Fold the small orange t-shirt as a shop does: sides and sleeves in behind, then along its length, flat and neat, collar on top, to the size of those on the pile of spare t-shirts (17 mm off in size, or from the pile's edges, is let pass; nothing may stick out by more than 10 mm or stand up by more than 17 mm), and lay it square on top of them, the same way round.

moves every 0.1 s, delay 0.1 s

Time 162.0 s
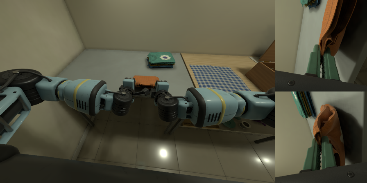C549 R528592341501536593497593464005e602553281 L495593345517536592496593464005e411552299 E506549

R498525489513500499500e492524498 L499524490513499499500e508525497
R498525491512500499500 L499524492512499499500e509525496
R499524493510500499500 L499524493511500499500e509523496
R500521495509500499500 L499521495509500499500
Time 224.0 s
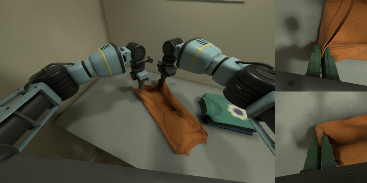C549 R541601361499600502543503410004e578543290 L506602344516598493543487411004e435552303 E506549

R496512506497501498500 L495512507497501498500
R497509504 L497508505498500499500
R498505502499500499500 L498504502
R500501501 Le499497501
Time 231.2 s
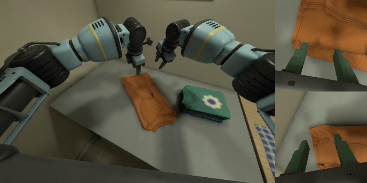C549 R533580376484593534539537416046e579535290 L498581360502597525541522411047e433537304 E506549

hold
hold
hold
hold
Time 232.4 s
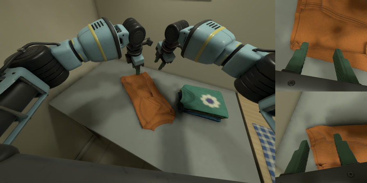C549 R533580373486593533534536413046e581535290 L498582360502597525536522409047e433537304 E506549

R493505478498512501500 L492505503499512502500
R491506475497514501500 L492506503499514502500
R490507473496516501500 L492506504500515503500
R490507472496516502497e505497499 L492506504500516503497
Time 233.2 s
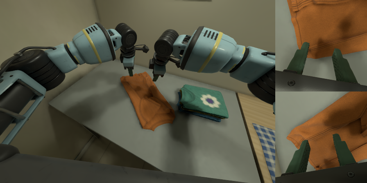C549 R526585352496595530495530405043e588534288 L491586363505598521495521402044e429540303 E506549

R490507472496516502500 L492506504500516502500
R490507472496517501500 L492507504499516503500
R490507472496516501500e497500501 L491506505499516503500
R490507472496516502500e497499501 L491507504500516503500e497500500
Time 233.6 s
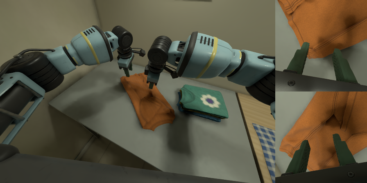C549 R521588339502597525467524409043e587535288 L487590365506598518468519407044e427541303 E506549

R490507472496517502500 L491506504500516503500
R490507472497517501500 L492505504500516502497
R490508472496516501500 L492508504499516502500
R491507472496516501500 L491507505499516503497
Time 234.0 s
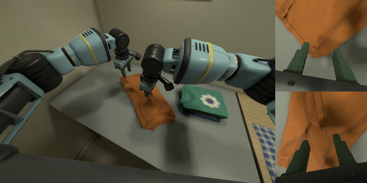C549 R516592326506598519445519419043e586536288 L483593367507598516445517418041e425542303 E506549

R491506472497516502500 L491507504500516503500
R490506472497516502497e493503502 L491507504500516503500
R490507472496516501500e493502502 L491506504500516503500
R490507472496517501500 L492506504499516503500
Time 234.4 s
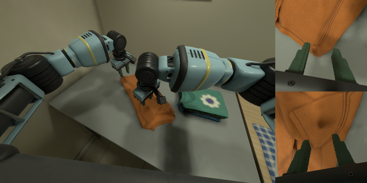C549 R512594314507599513427514434040e583538289 L479596368506599514426514434041e425543303 E506549

R491507473496517501500 L491506505499515502500
R491506474496515502500 L492506504500515502500
R492505477497513502500 L493506503500513502500
R493505481498511501500 L494505503500511502500
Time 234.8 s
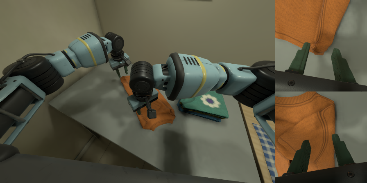C549 R508597302507600506412509453040e581540290 L476598370505599512412510453041e425544303 E506549

R495504485498508500500 L496503502500508502500
R496502490498506500500 L497502501500506501500
R498501495
hold
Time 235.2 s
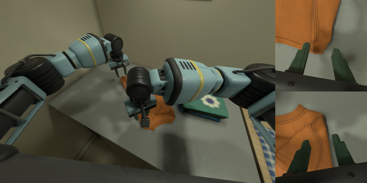C549 R506598297508600503408508463040e579542290 L474599371505599511407508463041e426545303 E506549

hold
hold
R500503500 L501503503499500501500
R500507500500500500497 L503505505499500502503
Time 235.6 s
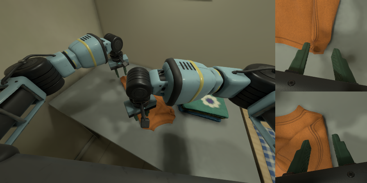C549 R506599296508600503408508463040e579542290 L474600371505599511407508463041e425545303 E506549

R501509499 L505506507499500503500
R501510499 L504507508499500503504
R501511499 L505507508499500503500
R501511500e500501500 L504507508499500503500
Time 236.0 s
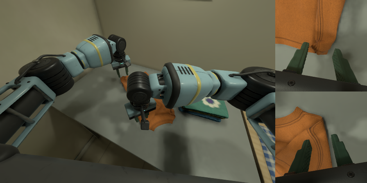C549 R506603296508600502408508463037e579544290 L475602374501600509407504463045e433545304 E506549

R501510499e500500500 L504506507499500503500
R501507499e502505499 L503505506
R500504500e502505499 L502502503500500501500
hold
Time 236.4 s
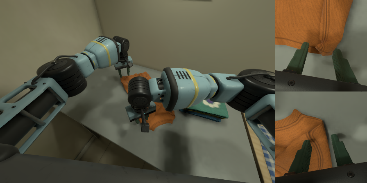C549 R507607296508600502408508463037e579546290 L477605377497600507407500463045e445546303 E506549

hold
hold
R500502499 L500503501
R500505499 L500506501
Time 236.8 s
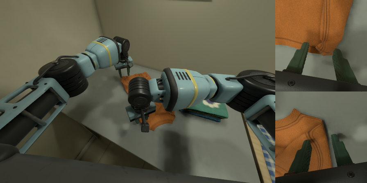C549 R507607296508600503408508463037e579547290 L477605377497600507407500463045e446546303 E506549

R500507499 L500508500
R500507500 L499509500
R500507500 L499510501
R500508499 L499509501
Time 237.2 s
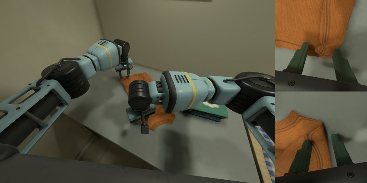C549 R507610296508600503408508463037e579548290 L477609377497600507407500463045e447548303 E506549

R501507499 L500508500
R501506499 L500507500
R500503500
hold
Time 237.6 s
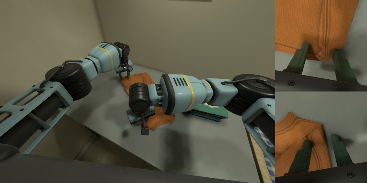C549 R507612296508600503408508463037e579550290 L476612377497600507407500463045e448549303 E506549

hold
hold
R500502500500500500494 L500500500500500500493
hold
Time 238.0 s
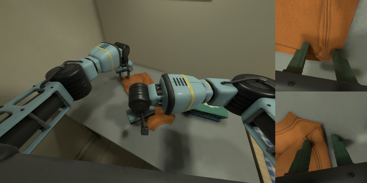C549 R507612296508600503408508463037e579550290 L476612377497600507407500463045e448550303 E506549

hold
L500501501
R500502500500500501494 L500501501500500500492
L500500500
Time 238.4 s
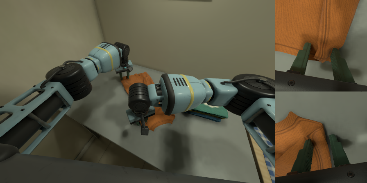C549 R507612296508600503408509463031e579550290 L476612378497600507407500463038e448550303 E506549

R500502499500500500497
hold
hold
R500502500499500501495 L500500500500500500490
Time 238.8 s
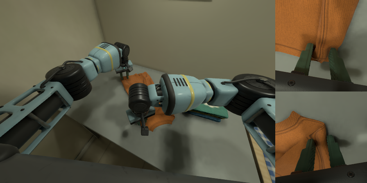C549 R507612296508600504408509463023e579550290 L476612377497600507407500463030e448550303 E506549

L500500500500500500490
hold
hold
R500502500500500500493 L500501500500500500492
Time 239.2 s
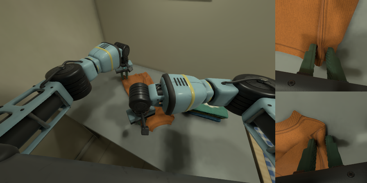C549 R507612296507600503408508463018e579550290 L476612377497600507407500463020e448550303 E506549

hold
hold
L500500501
R500503499499500500494 L500500501500500500494
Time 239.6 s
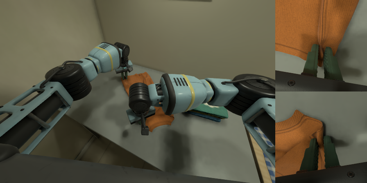C549 R507612296508600503407508463012e579550290 L476612377497600507407500463012e448550303 E506549

R500503499499500500494 L500500500500500500494
R500503500500500500500 L500500500
hold
hold
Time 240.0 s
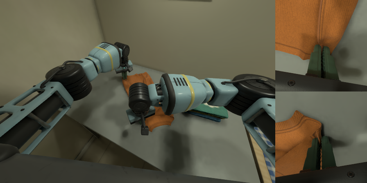C549 R507612296508600503407508463005e579550290 L476612377497600507407500463003e448550303 E506549

hold
hold
hold
hold
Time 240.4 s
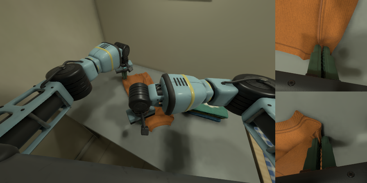C549 R507612296508600503407508463005e579550290 L476612378497600507407500463003e448550303 E506549

hold
hold
hold
hold
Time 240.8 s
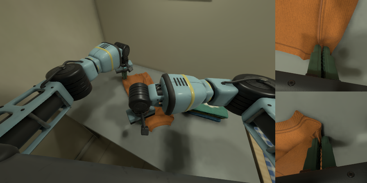C549 R507612296508600503407508463005e579550290 L476612378497600507407500463003e448550303 E506549

hold
hold
hold
hold
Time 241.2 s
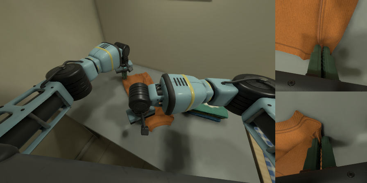C549 R507612296508600503407508463005e579550290 L476612378497600507407500463003e448550303 E506549

hold
hold
hold
hold
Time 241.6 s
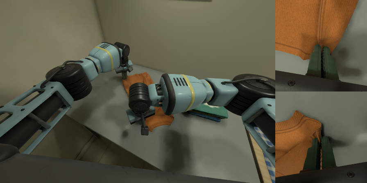C549 R507612296508600503407508463005e579550290 L476612378497600507407500463003e448550303 E506549

hold
hold
hold
hold
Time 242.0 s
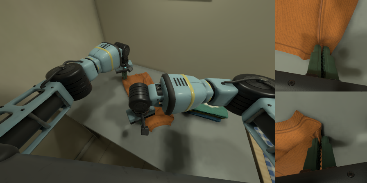C549 R507612296508600503407508463005e579550290 L476612378497600507407500463003e448550303 E506549

hold
hold
hold
hold
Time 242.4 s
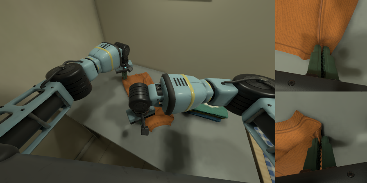C549 R507612296508600503407508463005e579550290 L476612378497600507407500463003e448550303 E506549

hold
hold
hold
hold
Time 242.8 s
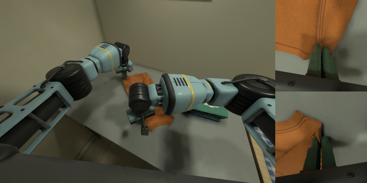C549 R507612296508600503407508463005e579550290 L476612378497600507407500463003e448550303 E506549

hold
hold
hold
hold
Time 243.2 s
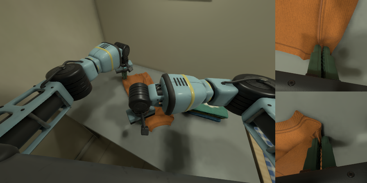C549 R507612296508600503407508463005e579550290 L476612378497600507407500463003e448550303 E506549

hold
hold
hold
hold
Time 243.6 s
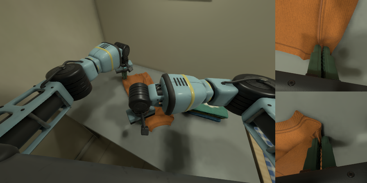C549 R507612296508600503407508463005e579550290 L476612378497600507407500463003e448550303 E506549

hold
hold
hold
hold
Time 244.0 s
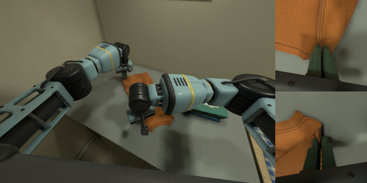C549 R507612296508600503407508463005e579550290 L476612378497600507407500463003e448550303 E506549

hold
hold
hold
hold
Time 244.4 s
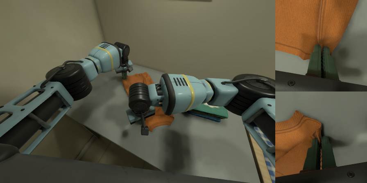C549 R507612296508600503407508463005e579550290 L476612378497600507407500463003e448550303 E506549

hold
hold
hold
R500501500 L500497500501500499500
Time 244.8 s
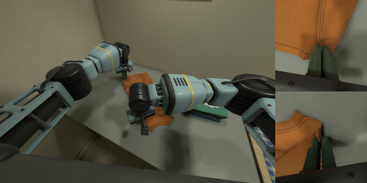C549 R507612296508600503407508463005e579550290 L476612378497600507407500463003e448550303 E506549

R500500500 L499493500502500498500
R500498501500500499500 L498488501502500498500
R501495501500500498500 L498484500503500497500
R501492501501500497500 L498480500504500496500e474489503
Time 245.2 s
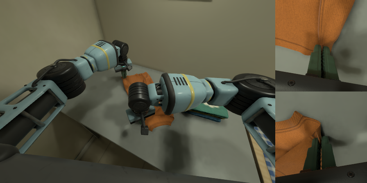C549 R507611296509600503408509463005e579549290 L476608377499599510407503463003e443549303 E506549

R501489502501500497500 L496478501504499496500
R501486503502500496500 L496474501504499495500
R502484505502500496500e494484502 L496471501505499493500
R502482505502499495500 L494470502505499493500
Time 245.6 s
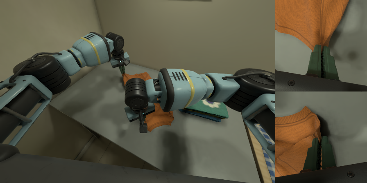C549 R507607297513599505408514463004e577546290 L475599378505599516408511463003e431544304 E506549

R502480506502499494500 L493469503505499493500
R502478506503498493500 L493469503504498492500
R502476508503497492500 L492469504504497492500
R502474510504495491500e487467499 L491469505504496492500
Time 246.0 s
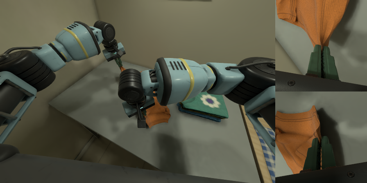C549 R508597300523597510411525461004e573538291 L472584379517596524411525461003e421540302 E506549

R502472511504495491500 L490470505504495491500
R503471511504494491500e487459494 L490470505504494491500
R504472512505493491500e487459492 L490470505503494491500e485490495
R505471512505494492500e489460490 L491470505504494492500e486489496
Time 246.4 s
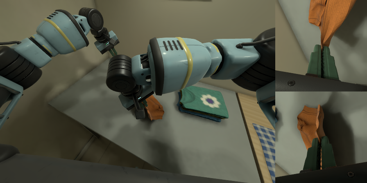C549 R509586304533593517418537457004e567524290 L468572381525592531418537457003e414536300 E506549

R506472512504494492500e492467490 L490471505505494492500e485491495
R507472513505493492500e495475491 L490473504504493493500
R507472514505493493500e498483493 L488472503504493493500
R508472515505493493500e500484493 L489472503505493493500
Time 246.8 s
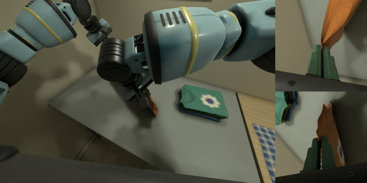C549 R512572310542586529429551452004e564509286 L463558383533585540428550452003e408532298 E506549

R509472516505493493500e501485493 L490472503505493493500
R509473516505493493500e503486493 L492473502505493493500
R510474517505493494500e504485492 L494474501505493494500
R510474517505493494500 L496475501505493495500
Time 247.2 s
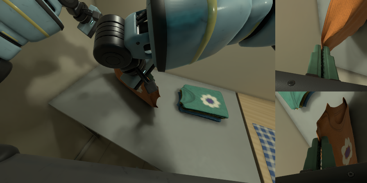C549 R516560317547579539440561449004e564503283 L459546384537578550440561449003e402530295 E506549

R510475517506493494500 L499475501506493495500
R512475517506494495500 L500475501506493494500
R513475517506494495500 L500475502505493494500
R513476517506493495500 L501476503505494495500
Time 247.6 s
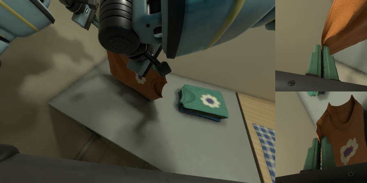C549 R521549324548572550450570449004e568497279 L458535385537570561451570449003e399527293 E506549

R514477518506493495500 L502477503506494496500
R516477518506494495500 L502478503506493496500
R516478519505494495500 L501478504506493495500
R516480519505493495500 L502480505505494495500
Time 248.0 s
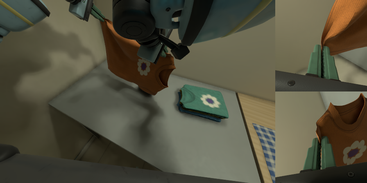C549 R527539332548563561461577450004e573493276 L459525386535562570461577450003e399525293 E506549

R517482520506494496500 L502482505505494496500
R517483520506494496500 L504484505505494496500e503492500
R517484520505494496500 L506485505505494496500
R518486520505494497500 L508486506505494497500
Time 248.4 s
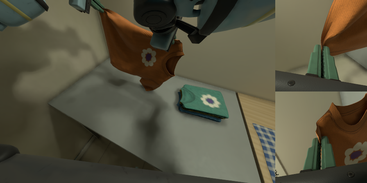C549 R535531341545555570470583453004e579492274 L460517388532555577470583453003e400522293 E506549

R518488521505494497500e519507500 L510487506505495497500
R517490519504495497500e519512503 L511490506504495498500
R515491517503496498500 L510492506503496498500
R513493515503497499500 L509493505503496499500
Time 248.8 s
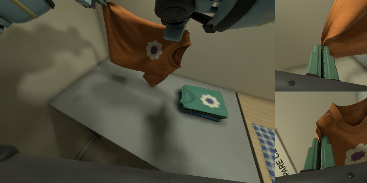C549 R542526350542549577477587456004e587495273 L465512391528548583477587457003e403520294 E506549

R511494512503497499500e512508500 L506494504503497499500
R509496509502498499500e511511502 L505496503502498499500
R506498507502498499500e508510503 L504498503501498499500
hold
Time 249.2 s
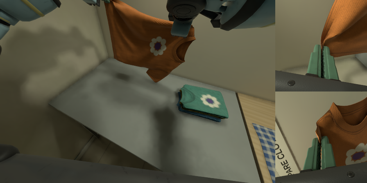C549 R547524355539546580480589459004e592498274 L468510393525545586480589459003e407519295 E506549

hold
hold
R500500500 L500500500
hold
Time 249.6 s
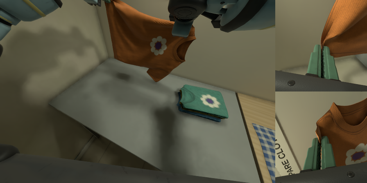C549 R547524355539545580481589459004e593499274 L468510393525545586481589459003e408519295 E506549

hold
hold
hold
hold
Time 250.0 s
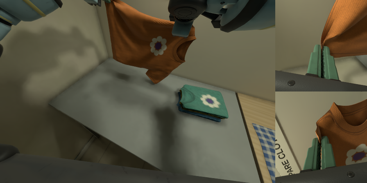C549 R547524355539545580481589459004e593499274 L468510393525545586481589459003e408519295 E506549

hold
hold
hold
hold
